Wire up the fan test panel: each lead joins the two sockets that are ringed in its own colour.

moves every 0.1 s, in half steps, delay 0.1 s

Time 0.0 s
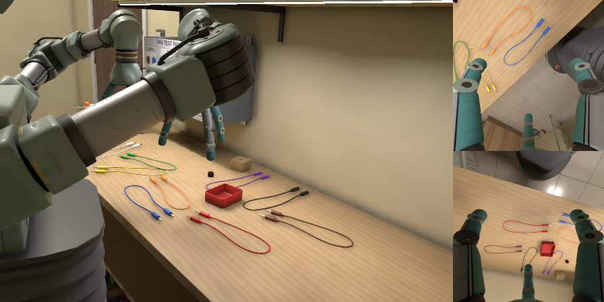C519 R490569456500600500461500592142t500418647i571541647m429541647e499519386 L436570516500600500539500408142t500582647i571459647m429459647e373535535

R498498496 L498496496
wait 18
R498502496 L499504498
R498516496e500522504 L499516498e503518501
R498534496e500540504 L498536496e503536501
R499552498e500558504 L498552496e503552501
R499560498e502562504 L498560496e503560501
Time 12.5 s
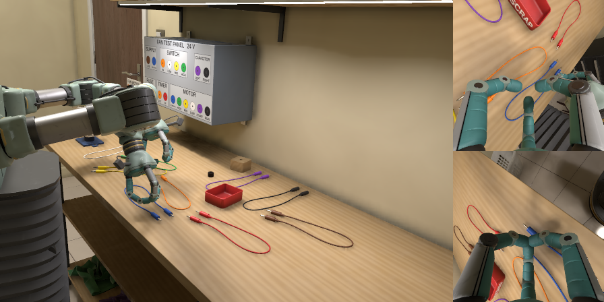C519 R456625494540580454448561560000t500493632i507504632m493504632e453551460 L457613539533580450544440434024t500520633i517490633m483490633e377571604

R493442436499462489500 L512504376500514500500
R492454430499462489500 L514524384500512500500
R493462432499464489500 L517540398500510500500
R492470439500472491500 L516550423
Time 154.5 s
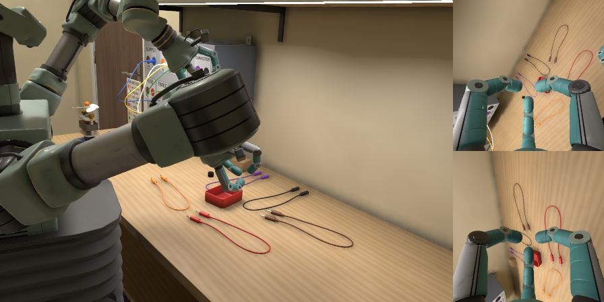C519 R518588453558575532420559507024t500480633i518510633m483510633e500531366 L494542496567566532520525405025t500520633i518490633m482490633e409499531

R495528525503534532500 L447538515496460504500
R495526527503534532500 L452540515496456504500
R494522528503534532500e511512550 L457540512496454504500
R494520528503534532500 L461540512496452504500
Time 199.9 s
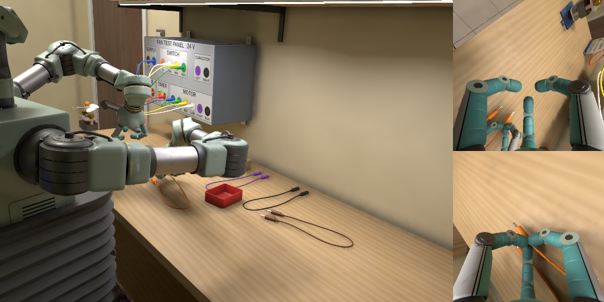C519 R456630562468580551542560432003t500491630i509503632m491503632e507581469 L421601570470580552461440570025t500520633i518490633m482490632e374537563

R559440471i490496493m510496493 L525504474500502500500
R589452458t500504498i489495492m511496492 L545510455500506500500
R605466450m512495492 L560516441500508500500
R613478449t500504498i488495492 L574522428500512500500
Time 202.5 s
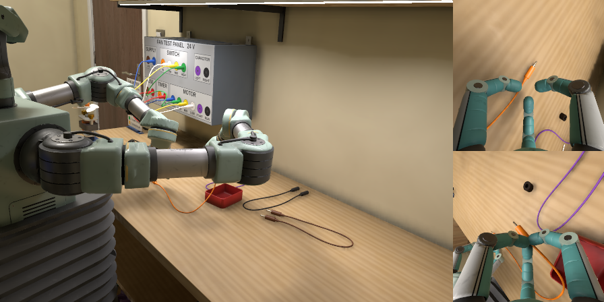C519 R494619545468580551542560432001t500493630i509503633m491503633e518574445 L450626547481580557474440575025t500520633i518490633m482490632e406554549

L493532526500474500500
L491534527500470500500
L490534525500474500500
L488530521500480500500
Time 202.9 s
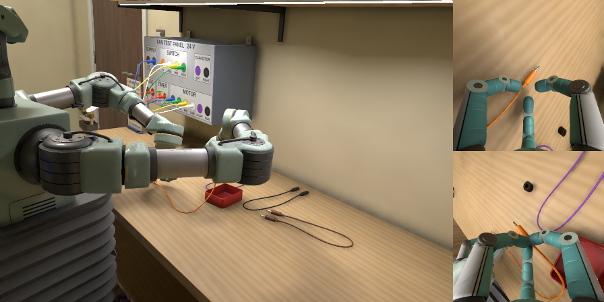C519 R494619545468580551542560432001t500493630i509503633m491503633e518574445 L449631551472580554464440571025t500520633i518490633m482490632e407558549

L490524516
L491516513t500495500i496502500m503502500
L493510508t500494500i495503500m504502500
Lm504502500
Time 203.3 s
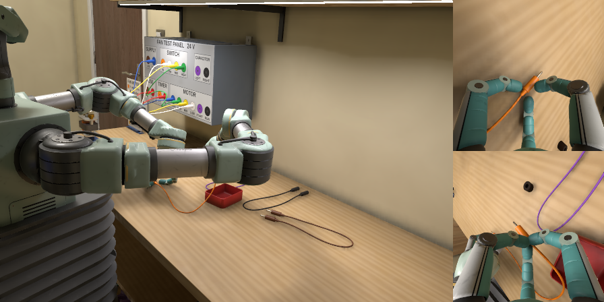C519 R494619545468580551542560432001t500493630i509503633m491503633e518574445 L448636554469580552459440569021t500518633i516491633m484491632e407562550

Lt500496500i495503500m504502500
Lt500496500i495502500m504502500
Lt500496500i495502500m504502500
R496498500 Lt500500499i499500499m501500500
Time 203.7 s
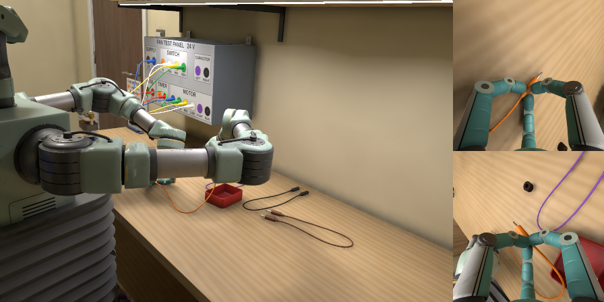C519 R494619545468580551542560432001t500493630i509503633m491503633e518574445 L448636554469580552459440569011t500512633i512494633m487493633e406563551

Lt500498498i494503495m505502496
hold
L497494499t500497498i494503496m506503496
R497494499 L497486499t500497499i496502498
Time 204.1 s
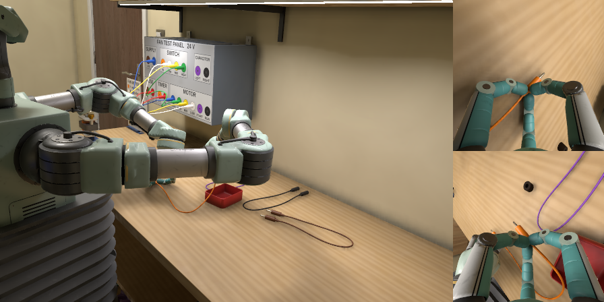C519 R493619545468580551542560432001t500493630i509503633m491503633e518574445 L448636554469580552459440569007t500511631i509495631m488494632e406563551

R497480499 L497476499i495502498m506503497
R497462499 L497466499t500498500i494502497m507503496
R497438499 L497452499i493502495m507503495
R494418501 L497434499t500496498i492503494m508503495
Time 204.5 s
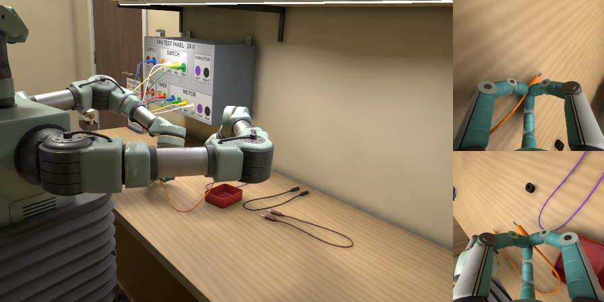C519 R494616545468580551542560432001t500493630i509503633m491503633e518573445 L448632554469580552460440569003t500509630i509496632m490496631e406561551

R489400505499510503500 L496410500t500496498i491504494m508503495
R480392510499520507500e492442515 L495390503502502499500t500496498m509504494
R474398515499532512500e491446513 L492386506505512497500t500496498i490505493m510504493
R470408517501538515500e491454513 L489392510509524496500t500495498i489505492m511505493
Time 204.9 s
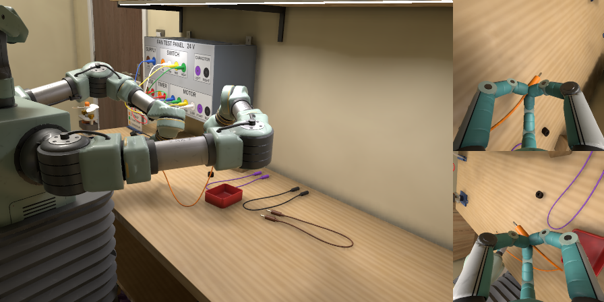C519 R492600547469579553536561430001t500493630i509503633m491503633e518565446 L447618554470580552460439569002t500507630i508496632m490496632e404551550

R467422519504542516500 L484408512514534493500t500495497i488506491m512505492
R468432520504544518500 L484422517515538490500t500494497i487506490m512506491
R466440521504544518500 L484434517516540488500t500493496i486507489m513506490
R464444522504544518500 L484442517513542487500
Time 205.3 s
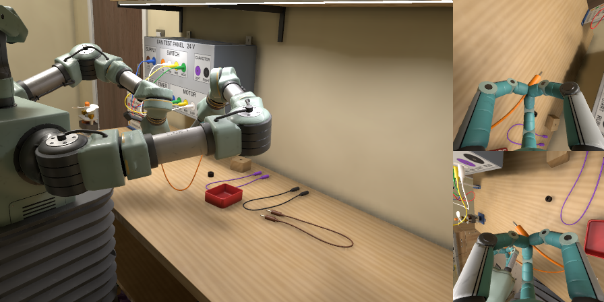C519 R487587550476576561512565425001t500493630i509503633m491503633e517557447 L446602557484576563470436571001t500506630i508496632m491496632e397537551

R464448522504542518500 L484448517513542485500
R462452523504542518500 L482452518512542483500
R462454523506542517500 L482454518511542481500
R462456523506544517500 L482456518509542482500
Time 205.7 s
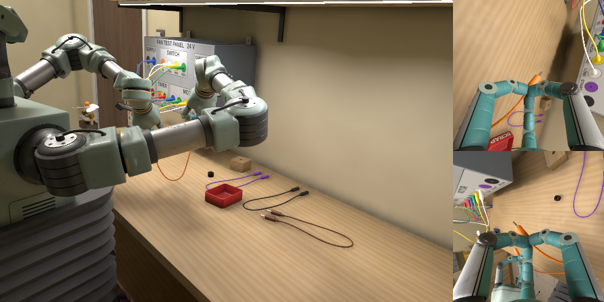C519 R482578554484572568487566426001t500493630i509503633m491503633e515553450 L444594560508572569482433572001t500506630i508496632m491496632e385531555

R462456523506544517500 L483458520506542481500
R461458526506544517500 L483460520504542480500
R461460526509542518500 L481460520503542479500
R460460527509542518500 L482460522501542479500
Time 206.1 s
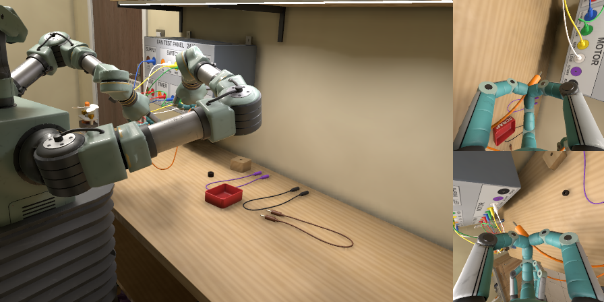C519 R476571559495568573462566436001t500493630i509503633m491503633e512548455 L443587563532567567492431572001t500506630i508496632m491496632e370530562

R459458525511542517500 L480460523501542479500
R459456525511544517500 L481462525498542479500
R457456526512544516500 L479462526497542479500
R456454528512542516500 L480460528492542479500
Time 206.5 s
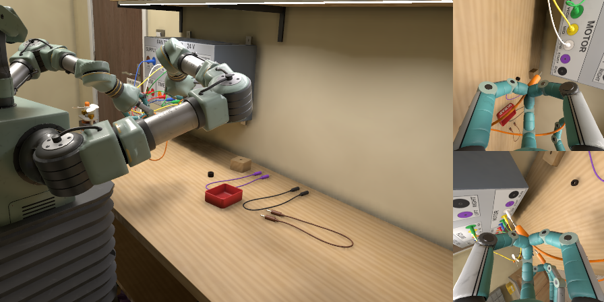C519 R470565564508564577441565452001t500493630i509503633m491503633e506543462 L440581567556562556502432573001t500506630i508496632m491496632e350537569

R453452532512542516500 L479458530493540481500
R452448533512542516500 L480456532490540480500
R450444534512540516500 L478452533489540483500
R448442535513536513500 L479448535489540483500
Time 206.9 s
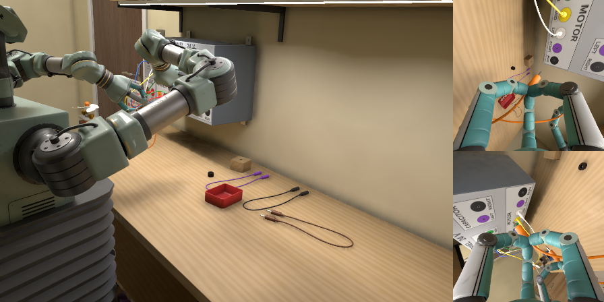C519 R463557570521560577426561473001t500493630i509503633m491503633e497536471 L438574572573557537513435575001t500506630i508496632m491496632e330547572

R454448529512526510500 L480450532490534485500
R464460522508518507500 L485456528492526488500
R481474512 L490470516
hold
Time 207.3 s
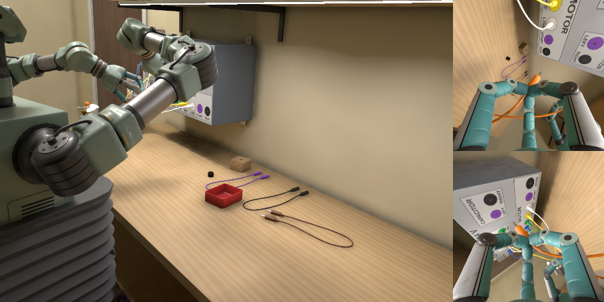C519 R455549575529557577419558488001t500493630i509503633m491503633e486529478 L434566578583553519522438575001t500506630i508496632m491496632e319553571

hold
hold
hold
hold
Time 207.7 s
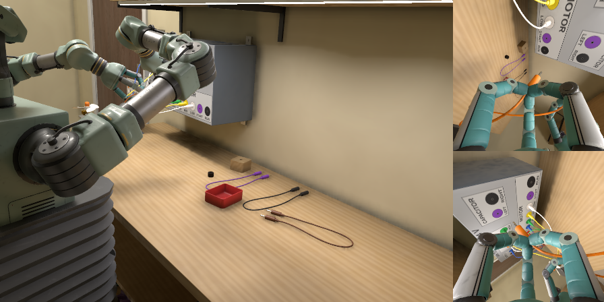C519 R455548575529557577419557489001t500493630i509503633m491503633e485528479 L434565578583552518523438575001t500506630i508496632m491496632e318553570

hold
hold
R504498494500502500500 L502498495
L504498494
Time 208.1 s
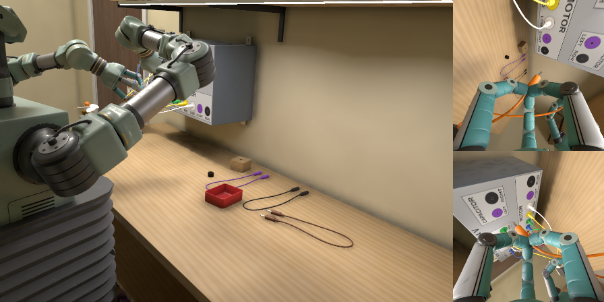C519 R455548576529557577419557489001t500493630i509503633m491503633e484528479 L434565578583552518523438575001t500506630i508496632m491496632e318554570

hold
hold
hold
hold
hold
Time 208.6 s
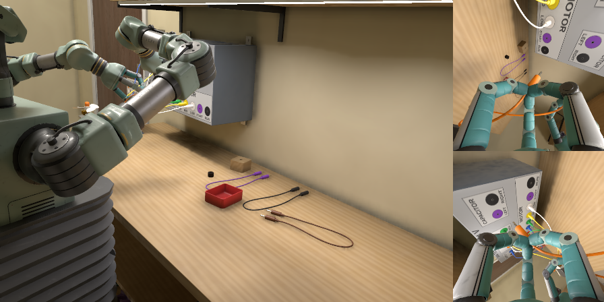C519 R455548575530557577419557489001t500493630i509503633m491503633e484528479 L434565578583552518523438575001t500506630i508496632m491496632e318553570

B501505500
B504515500
B507527500
L492500506499500498500 B509537500
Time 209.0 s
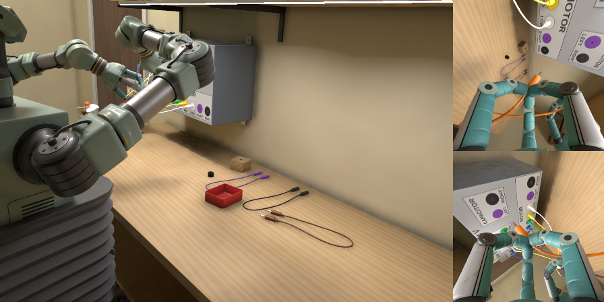C519 R455548576530556577419557490001t500493630i509503633m491503633e483528481 L434565579583553518523438575001t500506630i508496632m491496632e316554572

B511546500
B513553500
B515559499
R501496497 B516562499
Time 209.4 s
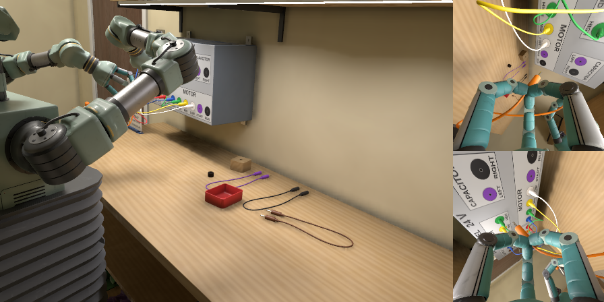C519 R442548591530557577419557489001t500493630i508503633m491503633e471528495 L421565594583552518522438575001t500506630i508496632m491496632e305554586

B516564500
B516563500
B515561500
B514556500
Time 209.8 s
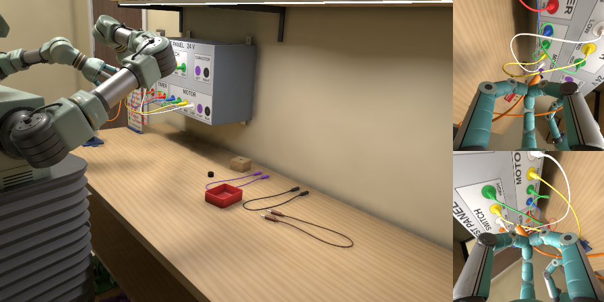C519 R426548612530557577419557489001t500493630i508503633m491503633e455528516 L405565615584552518523438575001t500506630i508496632m491496632e288554607

B512550500
B511542500
B508533500
B506523500
